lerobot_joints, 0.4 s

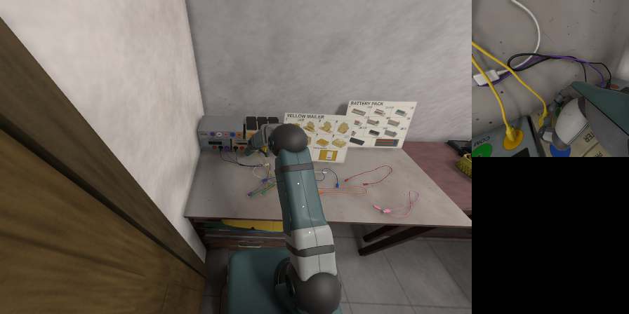R joints -10 51 87 7 -112, 745 84 43, 74 -43 -52, -3 74 -67, 6, tips 19 32 106, 19 61 108, 6 44 64. Torso joints 625. Base. Camera 20 176 757, 68 3 -74, 4 -100 0
{"j1.pos": -10.0, "j2.pos": 51.1, "j3.pos": 86.6, "j4.pos": 6.6, "j5.pos": -112.4, "grip.pos": 6, "thumb_x.pos": 19.1, "thumb_y.pos": 31.9, "thumb_z.pos": 106.1, "index_x.pos": 19.0, "index_y.pos": 61.0, "index_z.pos": 107.8, "middle_x.pos": 6.4, "middle_y.pos": 44.1, "middle_z.pos": 63.7, "t1.pos": 625.5, "forward.pos": 0.0, "left.pos": 0.0, "turn_left.pos": 0.0}

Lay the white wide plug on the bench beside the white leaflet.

{"j1.pos": -10.1, "j2.pos": 44.5, "j3.pos": 94.9, "j4.pos": 3.6, "j5.pos": -86.1, "grip.pos": 17, "thumb_x.pos": 17.2, "thumb_y.pos": 24.7, "thumb_z.pos": 106.2, "index_x.pos": 17.1, "index_y.pos": 69.3, "index_z.pos": 107.9, "middle_x.pos": 6.4, "middle_y.pos": 42.7, "middle_z.pos": 72.1, "t1.pos": 625.5, "forward.pos": -0.1, "left.pos": 0.0, "turn_left.pos": 0.0}
